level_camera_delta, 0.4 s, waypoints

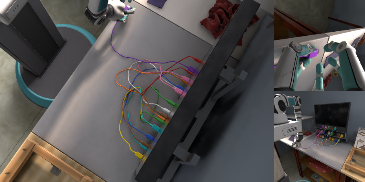R -44 1244 694, 47 71 53, 82 -57 4, 44, tips 0 -29 147, 29 -9 147, 18 24 147, -18 24 147, -29 -9 147. Base. Camera 1274, 1 98 22, 100 -1 0

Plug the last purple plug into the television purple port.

R500502500500500500481t500508499i491503497m493492497r506492497l510502497 B500500500
